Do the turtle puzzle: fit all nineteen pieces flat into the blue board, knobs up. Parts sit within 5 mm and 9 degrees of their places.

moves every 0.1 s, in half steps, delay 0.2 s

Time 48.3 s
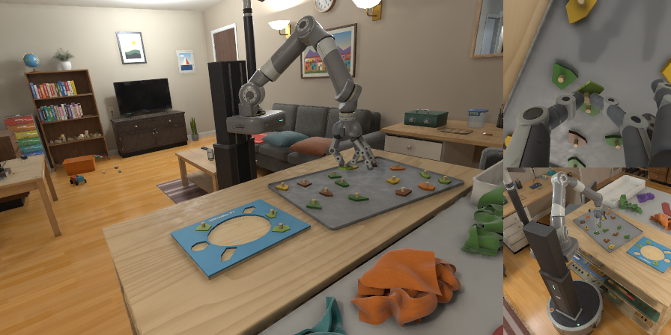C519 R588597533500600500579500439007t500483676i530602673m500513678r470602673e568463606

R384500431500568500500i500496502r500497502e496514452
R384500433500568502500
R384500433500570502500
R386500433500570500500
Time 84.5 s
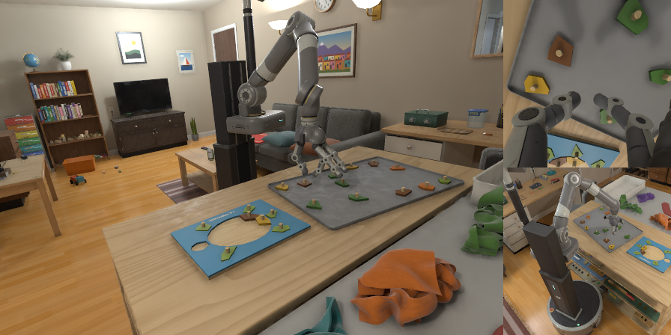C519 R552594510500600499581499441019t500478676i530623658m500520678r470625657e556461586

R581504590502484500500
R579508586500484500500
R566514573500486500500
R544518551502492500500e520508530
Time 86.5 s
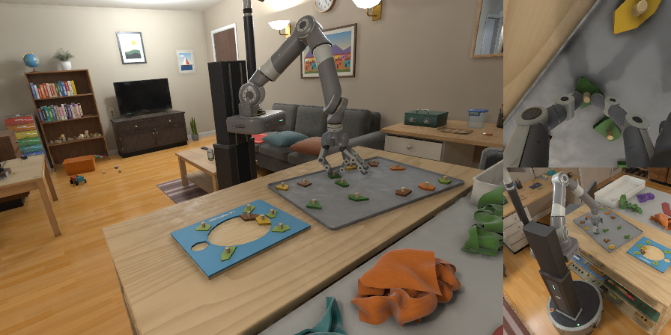C519 R582609545500600500591500457010t500482676i530625656m500515679r470625657e567463605

Rt500507497i500493506m500487494r500494505
R500498500t500509496i500493506m500485493r500493506
R500486500i500492506m500486494r500492506
R498474496i500492506r500492506
R487462483500502500500i500492506r500492506
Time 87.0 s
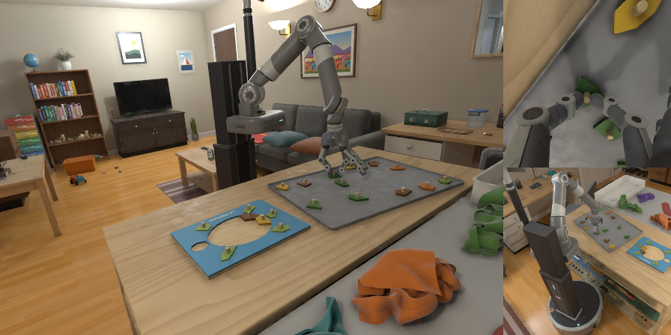C519 R582609545500600500591500458007t500483676i530620661m500513678r470620661e567463605

R473456466500508500500i500492505r500492505
R451462438500514500500i500492505r500492505e482492477
R431470413500518500500i500492505r500492505e487502457
R420480400502522500500i500492505r500492505
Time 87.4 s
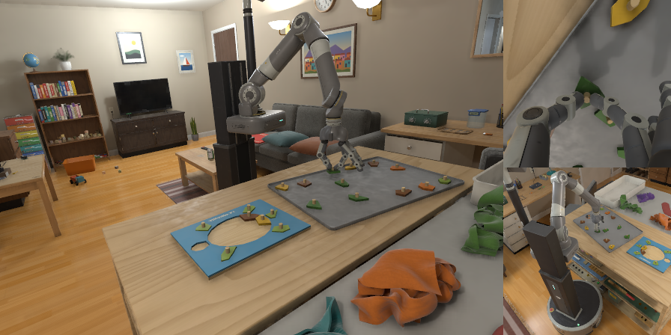C519 R579601541500600500589500455007t500483675i530610668m500513678r470610668e563459605

R415488394500524500500i500493504r500492504
R415494392500524502500r500493504
R415498394500524500500r500494503e488534423
R415500392498524500500
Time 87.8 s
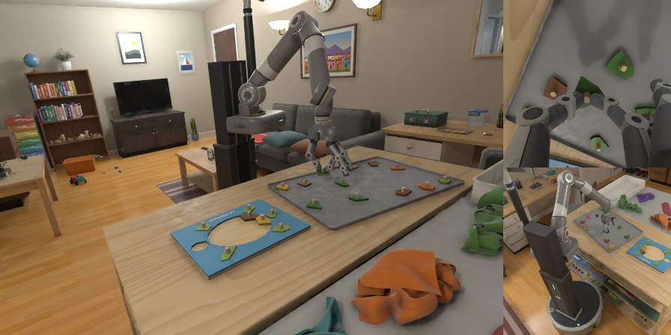C519 R562596520500600500581500441007t500483675i530601674m500513678r470601674e559460593

R413500393498524500500i500498501
R413500393500524500500
R413500393498524500500e469550418
R415500392498524500500e466554422
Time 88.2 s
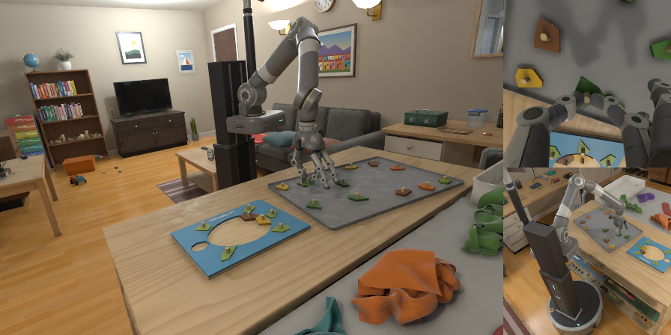C519 R543596496500600500569500427007t500483675i530598675m500513678r470595676e555469575

R417500394498524500500e456558421
R415502392498524500500e446562422
R413504393498524498500e436568423
R420506398498522498500e432574429
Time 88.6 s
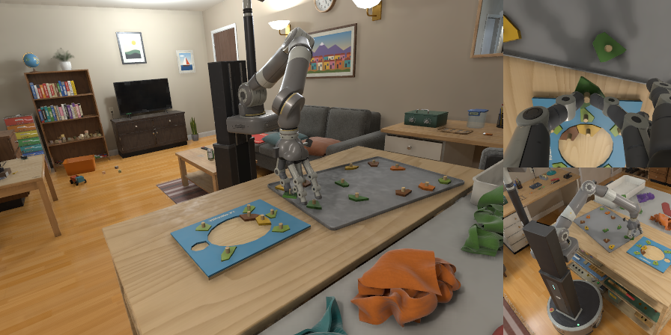C519 R524596472499600501554501416007t500483675i530597676m500513678r470595676e547481556

R426510408496520500500
R444516430496516500500
R466518455498510498500
R486510477
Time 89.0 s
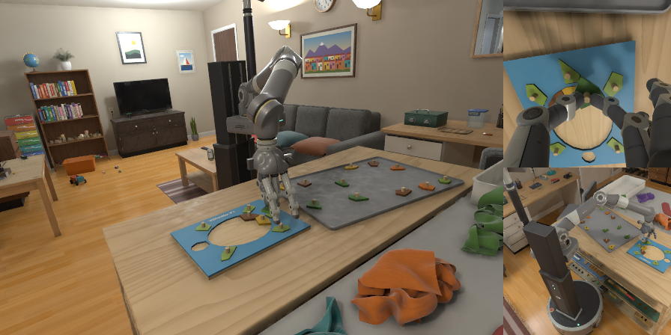C519 R506598450499600501539501408007t500483675i530597676m500513678r470595676e531498540

hold
R502498500496500500500
hold
hold
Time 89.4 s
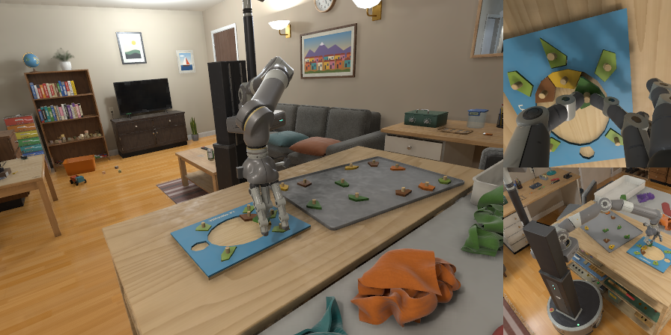C519 R501600444500600501534501406007t500483675i530597676m500513678r470595676e524505535

R498512498
R496524498
R496526498
R500518498
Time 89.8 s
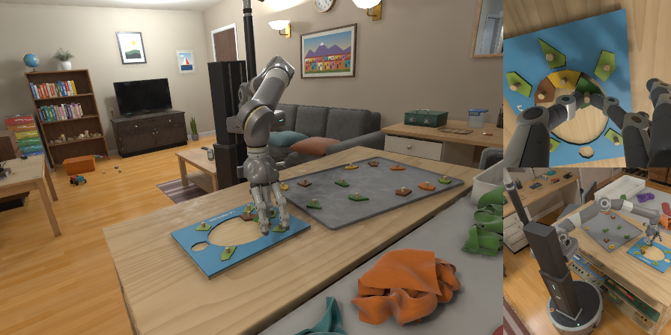C519 R501601443500600500534500406007t500483675i530597676m500513678r470595676e525505535

R502514500
R502512502
R502510502
R502508502
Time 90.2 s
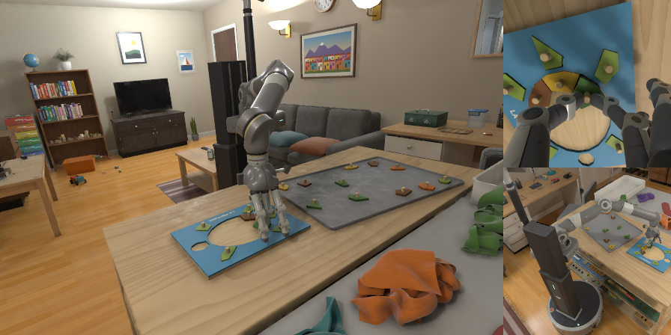C519 R501606443500600500534500406007t500483675i530597676m500513678r470595676e524508534

R502506502500498500500
R504506500
hold
hold
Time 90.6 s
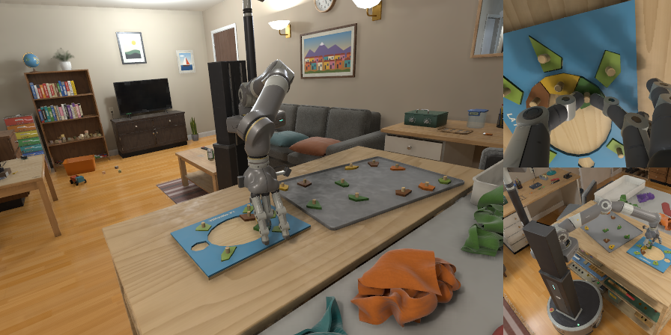C519 R501608443500600500535500406007t500483675i530597676m500513678r470595676e525508534

Rt500507497m500490496
Rt500502499m500497499
Rt500499500m500501500
Rt500498500m500502500
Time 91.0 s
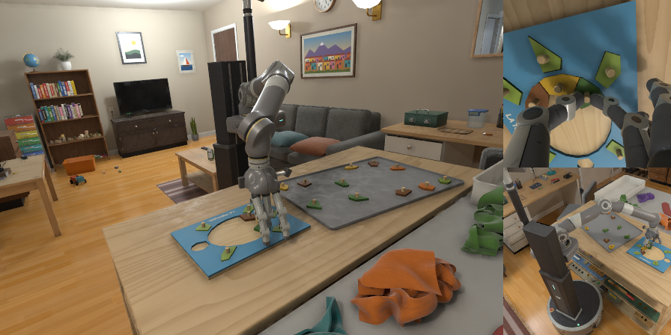C519 R501608443500600500535500406007t500483675i530597676m500513678r470595676e525509534

Rt500498500
hold
R500498502t500497500m500503500
R500484502t500496500
R502466502t500498500i500505497m500503500r500505497
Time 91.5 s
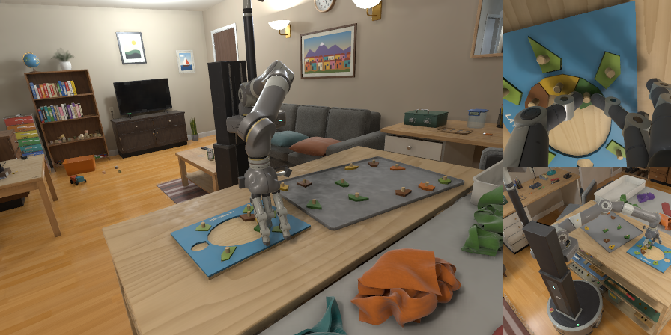C519 R501608443500600500535500406011t500481675i530597676m500516678r470595676e525509534

R515454513t500499500i500515491m500502500r500517491
R534454525i500516490r500520488
R564458545i500516489m500501500r500516490e561448539
R587468563i500514490r500513490e579444554
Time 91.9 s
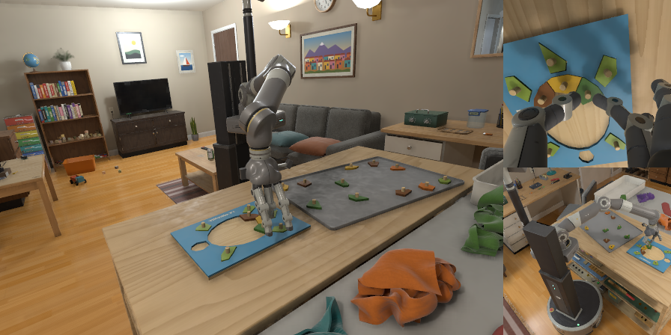C519 R504601445500600500535499406017t500478675i530606670m500519678r470606671e527504536

R600478574502498502500i500510492r500510492e583446564
R605486580i500506495r500507494e578452568
R607494580502498500500t500499500e574460570
R609498580502498500500
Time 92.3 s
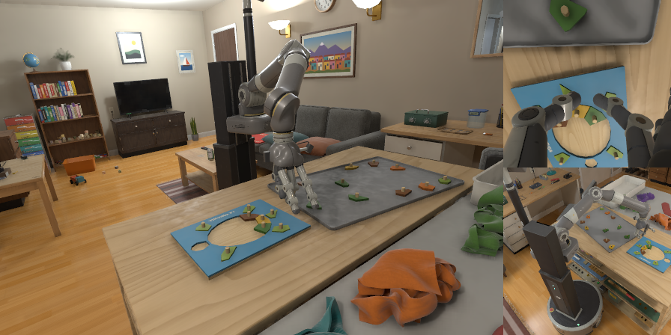C519 R524594459500600499536499407018t500478675i530622659m500520678r470622659e542491548

R611500581502498502500i500501499r500501499
R611500581
R611500579502498500500e554484572
R609500580e550488572
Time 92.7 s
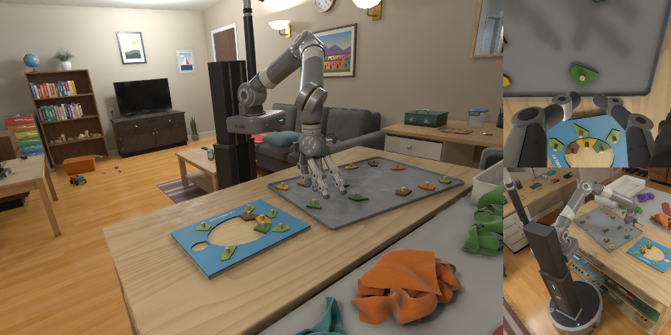C519 R548594477500600499537500407019t500478675i530624657m500520678r470624657e557482564

R609500580502498500500e544490573
R609500580e540492571
R609500580500498500500e538496569
R609502580e534500570
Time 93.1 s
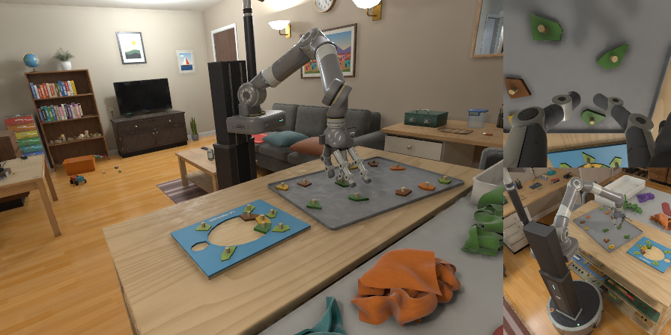C519 R572594495500600500538500408019t500478675i530624657m500520678r470624657e569479580

R609500580502498500500e531506566
R609500578502496500500e529508562
R609500578e527510560
R607500580e525514558
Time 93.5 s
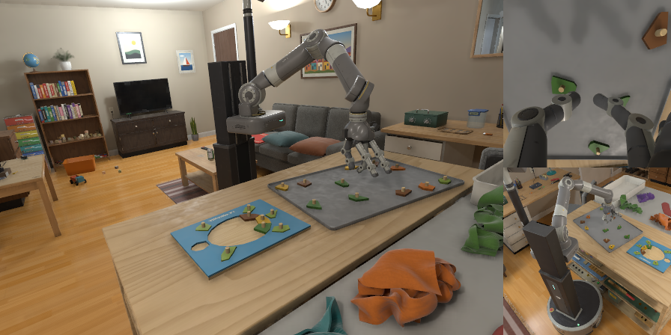C519 R597594513500600500539500408019t500478675i530624657m500520678r470624657e577479596

R609500580500498500500e523518556
R609500580e522522550
R607502578e522526546
R607504578500498498500e521530540
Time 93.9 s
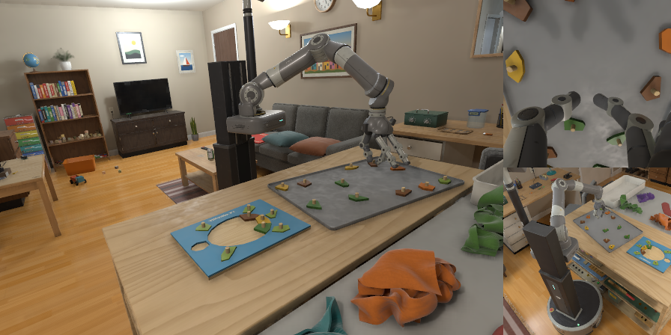C519 R621594530499600500541500409019t500478675i530624657m500520678r470624657e582482610

R602508576e519534535
R594512569502498498500e518538525
R570516551
R545516533
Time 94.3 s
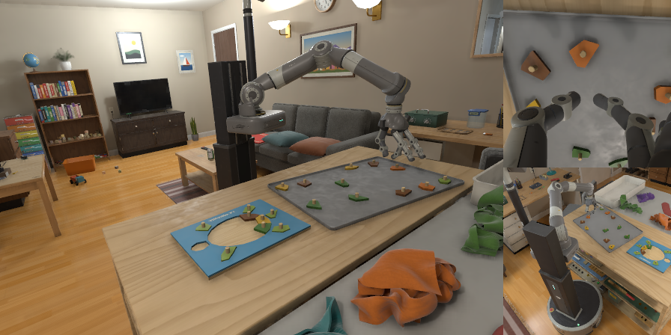C519 R644595548499600500542500409019t500478675i530624657m500520678r470624657e587489619

R519510517
hold
R500500498
R500500498
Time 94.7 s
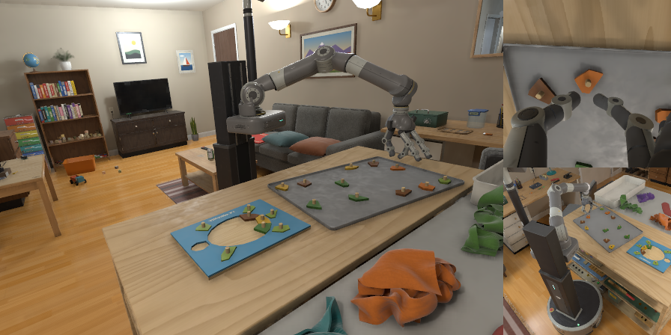C519 R653598554500600500542500409019t500478675i530624657m500520678r470624657e590495622

hold
hold
R506522502
R510542503
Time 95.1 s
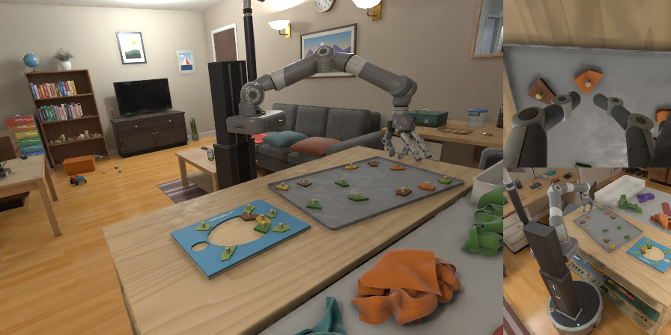C519 R653598554500600500542500409019t500478675i530624657m500520678r470624657e590494621

R508546503
R504534502t500499500
R500522500t500502500i500499501m500496499r500499501
R500514500i500501500m500497500r500501500
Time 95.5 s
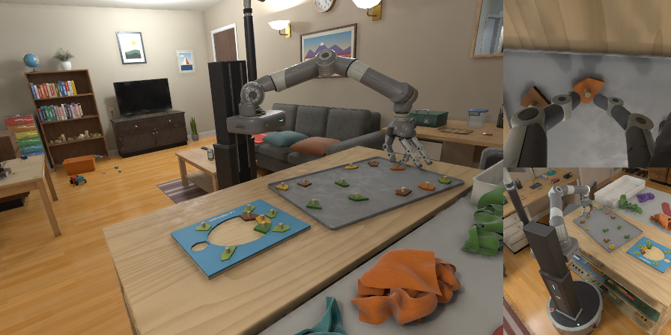C519 R654606555500600500542501409019t500478675i530624657m500520678r470624657e591499621

R500510500t500504500m500496500
Rt500504501m500496501
Rm500496500
R498500500t500504500m500495500
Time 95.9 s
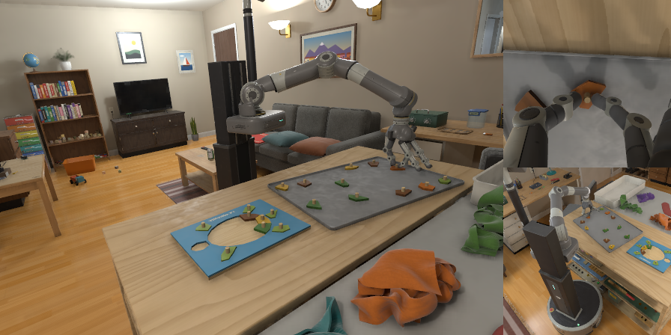C519 R655609555500600500542500409013t500480675i530625657m500516678r470625657e592501620

Rt500505500m500500499
R500502500t500503499i500500499m500496498r500500499
R500500500t500505498i500498502m500490496r500498502
R500488498t500508496i500494505m500483493r500494505
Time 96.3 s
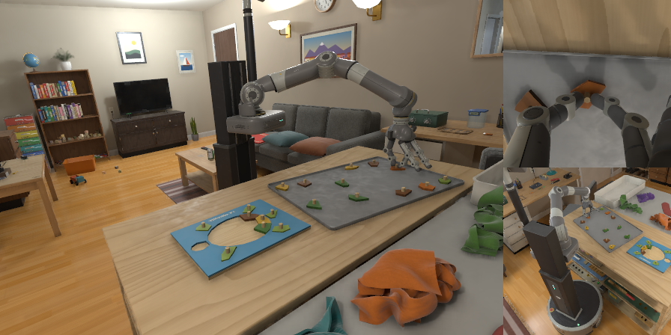C519 R654609555500600500542500409009t500483676i530624658m500516678r470624658e592501620

R498474496i500492506r500493506
R483460489t500509496i500491507r500491507
R464454479500504500500i500492506m500485494r500492506e489466507
R437460461500510502500i500492505r500494504
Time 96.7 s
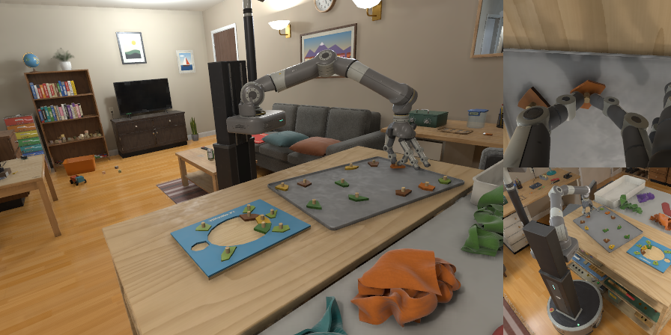C519 R654605554500600500542500409007t500483676i530615665m500513678r470616664e591499620

R415470447500512502500i500495503
R401480436500514500500i500496502r500497502
R392486432500516500500i500494503r500495503
R390494431500516502500e483474469
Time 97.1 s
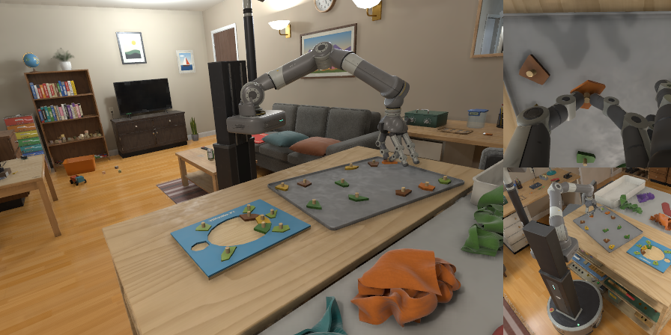C519 R638597544500600500535500406007t500484676i530607671m500513678r470609670e588490620

R392498430500514502500i500494503e487484465
R394500432500514502500i500494503r500497502
R390500431500516502500
R390498431500516500500i500496502
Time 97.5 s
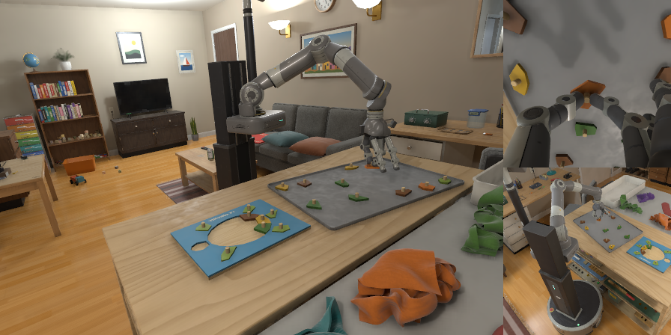C519 R614596529500600500524500403007t500484676i530600674m500513678r470604672e583483613

R392498430500516500500i500497501r500500499e482492447
R392500432500516502500e484500447
R392502432500514502500r500499500e479500441
R392500430498514500500r500495502e475500438
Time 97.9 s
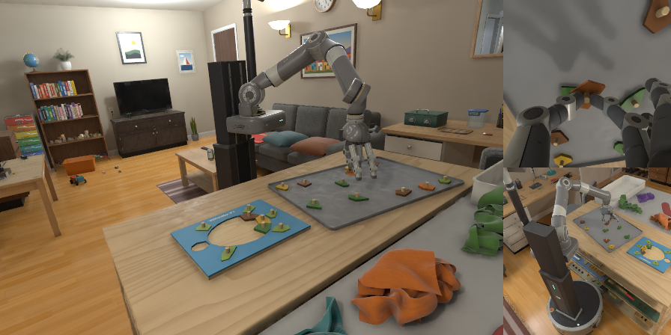C519 R590596514500600500512500401007t500484676i530595676m500513678r470602673e579480601

R390498431498516500500e471502436
R392500432500516500500r500495502e468508432
R392500432500516500500r500496502e466512430
R392500430498516502500
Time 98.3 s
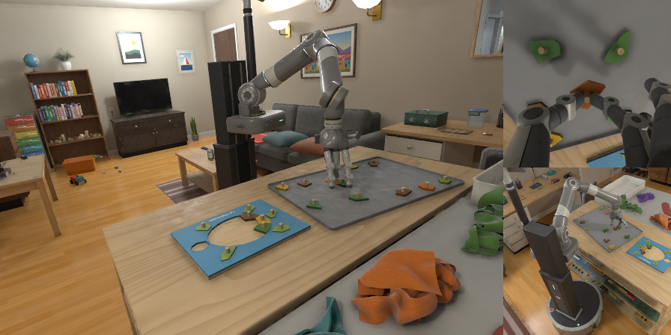C519 R566596498500600500500500400007t500484676i530594676m500513678r470598675e573480587

R392498432498514502500
R392498432500514500500
R390500433500516500500e450524428
R390500431498516500500e448530430
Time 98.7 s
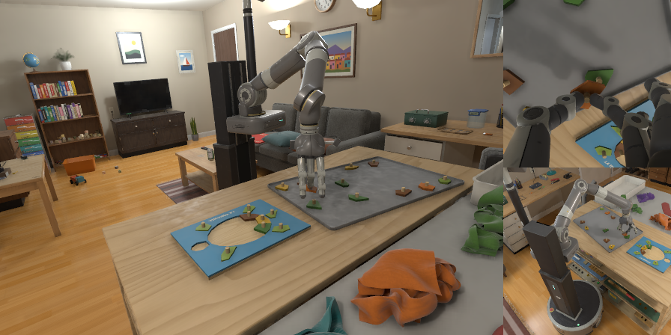C519 R542596483500600500489500401007t500484676i530594676m500513678r470595676e565483571

R392500430498514500500e440530433
R392502432498514500500e434534433
R392504432498516500500e431538435
R399506436498516500500e427540440
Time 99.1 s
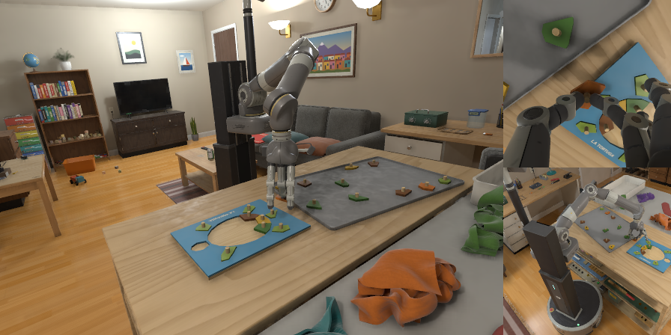C519 R517596468500600501477501403007t500484675i530594676m500513678r470594677e552489555

R407510441498514500500e427542446
R430516455498510500500e443536460
R456518471498506500500e462528475
R481510487e485516489
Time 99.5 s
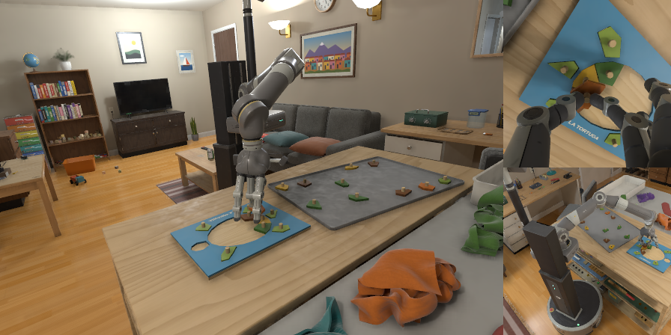C519 R495598454500600501467501406007t500484675i530594676m500513678r470594677e535498541

hold
hold
hold
R500512498
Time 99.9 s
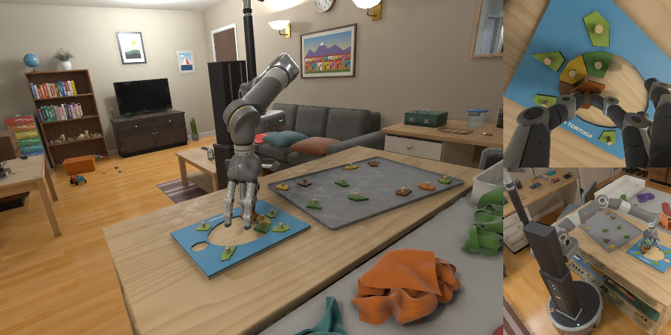C519 R492600452500600501465500406007t500484675i530594676m500513678r470594677e530503538

R498524496
R498526498
R500518500
R500514500
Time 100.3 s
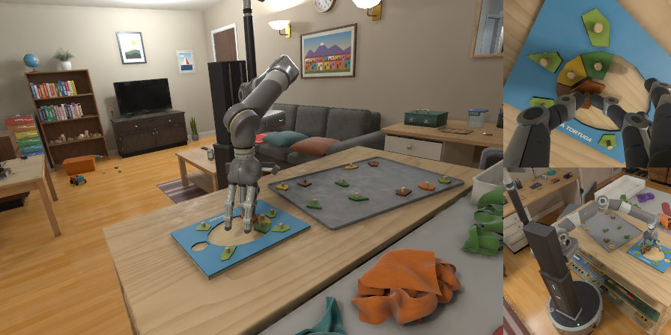C519 R491604451500600500465500406007t500484675i530594676m500513678r470594677e530504537

R500512500
R502510502
R502508502
R502508502
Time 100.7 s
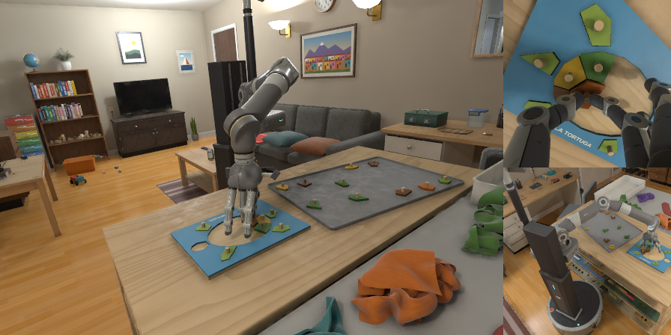C519 R491607451500600500465500406007t500484675i530594676m500513678r470594677e530506537

R502506502
hold
R500500500
hold
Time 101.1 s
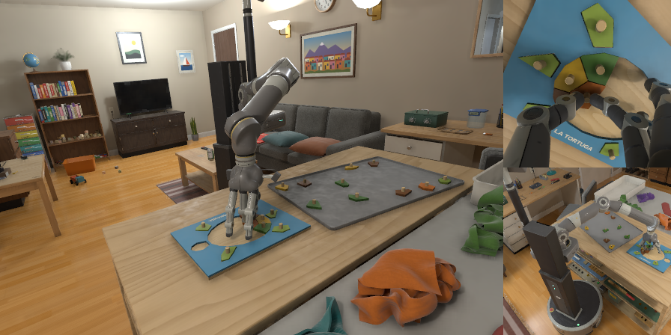C519 R492608451500600500465500406007t500484675i530594676m500513678r470594677e530507537

hold
Rt500507498m500489496
Rt500502499m500496499
Rt500499500m500501500
Rt500498500m500502500
Rt500498500m500502500
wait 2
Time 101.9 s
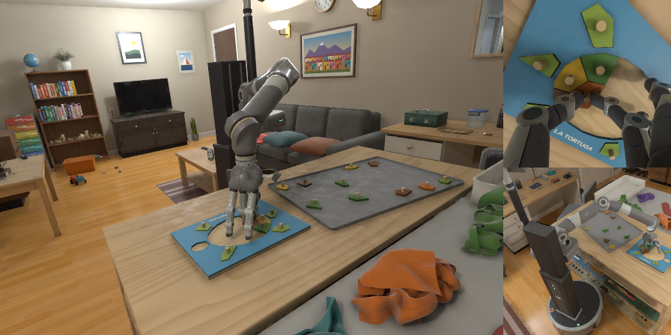C519 R492608451500600500465500406011t500482676i530594676m500516678r470594677e530507537

Rt500499500
R500498500t500496500m500503500
R500484500
R504466504i500507497m500503500r500507497
R517454515500496500500t500499500i500518490r500517491
R534452527500492500500i500520489r500522486
R560460549500486500500i500518488m500501500r500520487e556446544
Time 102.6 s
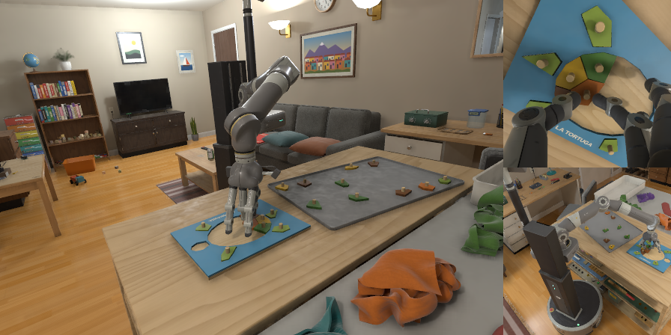C519 R492605452500600500465500406018t500478676i530596676m500519678r470596676e530504537

R582468570502480500500i500513490r500514490e573444558
R597478583502478500500i500505495r500508494
R601486586502478500500i500505496r500503497
R603494588502476502500i500503497r500501499
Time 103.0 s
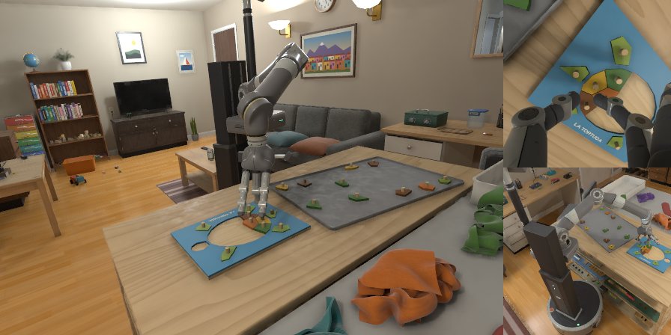C519 R504596462500600499475500403019t500478676i530617663m500520678r470621660e542492547

R603498588502476502500i500508493r500502498e563460579
R605502588502476500500i500505496r500504496e557466580
R605502586502476500500e547468581
R603500588502476500500i500502498r500504496e541470583
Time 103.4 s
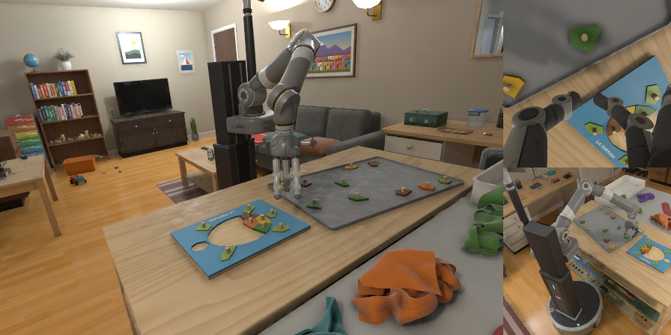C519 R527594481500600499493499400019t500478676i530620662m500520678r470622660e557480565

R603498588502476500500
R603500588502476502500
R603500586502478502500
R603500586502478500500e522484578
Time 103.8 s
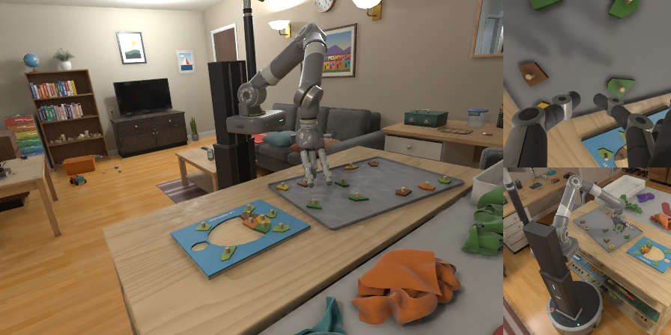C519 R550594501500600499511499401019t500478676i530624657m500520678r470622660e566473584

R603500588502476500500e520490577
R603500588502476500500e518492575
R603500586502476500500e514494571
R603502586502476500500e511496567
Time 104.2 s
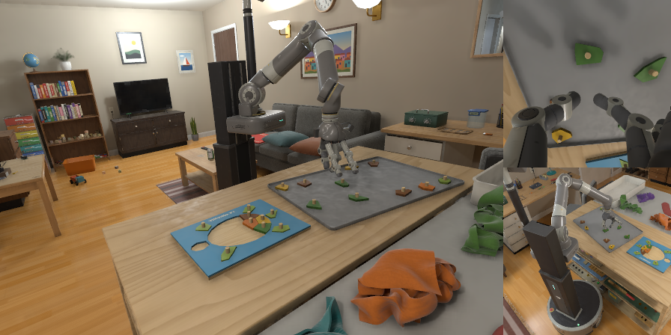C519 R573594520500600500529500404019t500478676i530625657m500520678r470622660e571469602

R603500586500476500500e511500563
R603500586500476500500e511504561
R601502588502476500500e511510557
R603502586502478498500e510514553
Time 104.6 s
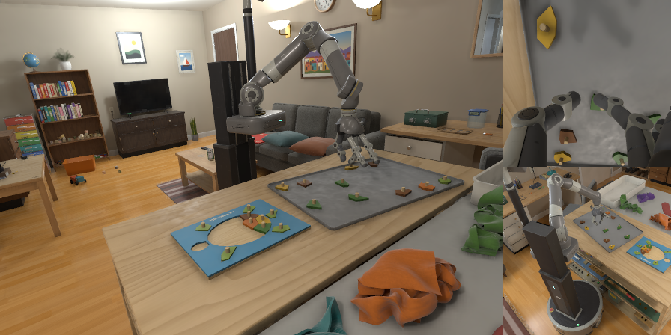C519 R596594539500600499546500411019t500478676i530625657m500520678r470622660e574468617

R603504586500478498500
R597508583500478500500
R588512575502478500500
R567514555502484498500
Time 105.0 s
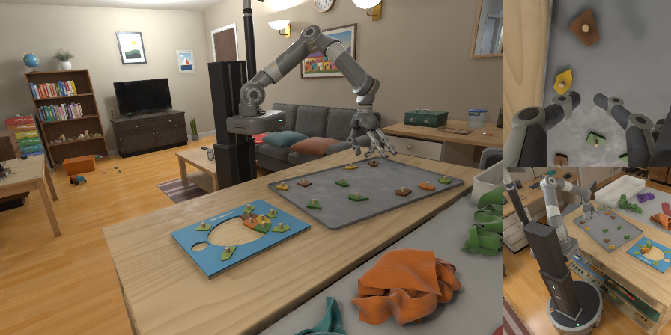C519 R619594559500600500561500421019t500478676i530625657m500520678r470622660e577471630

R541516535500490498500
R520510519
hold
R500500498
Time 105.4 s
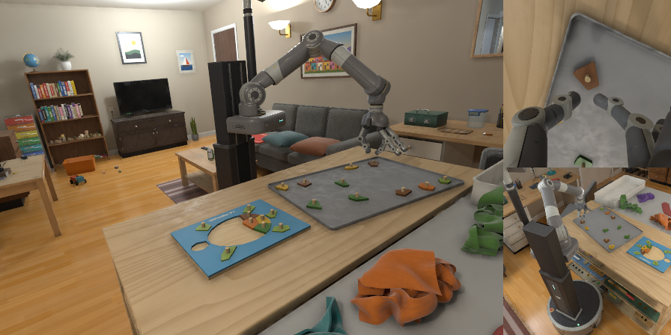C519 R634598572499600500571500429019t500478676i530625657m500520678r470622660e580476635

hold
R500504500e504506504
R504522504e510518505
R506540506
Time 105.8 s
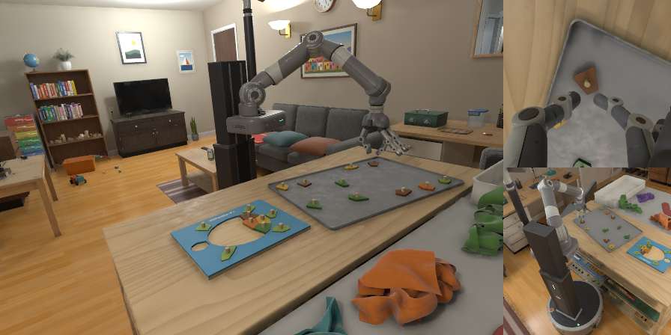C519 R635598572500600500571500429019t500478676i530625657m500520678r470622660e580476635

R506542506
R502534502m500499500r500503497
R500522502t500501500r500505496
R500516500t500504500m500495500r500503497
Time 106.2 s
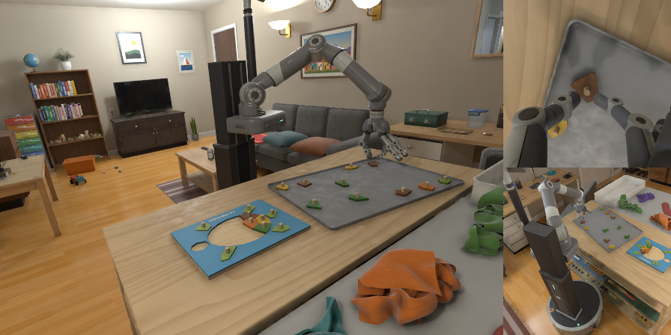C519 R636605573500600500571500429019t500478676i530625657m500520678r470622660e583481635

R500510498t500505500m500495500
Rm500494500
R498500500t500505500m500494500
Rt500502500m500498500
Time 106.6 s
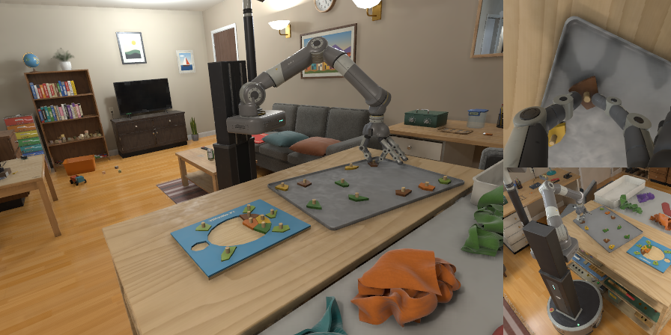C519 R637609573500600500571500429013t500480676i530625657m500516678r470624657e584483635

Rt500503499i500499501m500494498r500499501
R500502500t500506497i500494505m500489495r500494505
R500500500t500509496i500493506m500485493r500493506
R500488500i500492506r500492506
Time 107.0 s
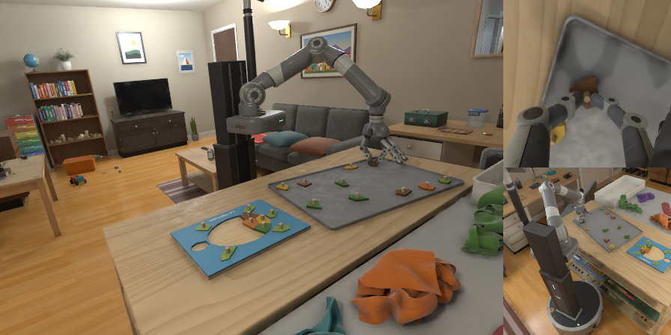C519 R636609573500600500571500429009t500482676i530625657m500514679r470624657e584483635

R498472498t500509497i500492506m500485494r500492506
R485460487500506500500i500492506r500492506
R470456470500514500500i500492505r500492505
R448460446500524500500i500492505r500492505e487474485
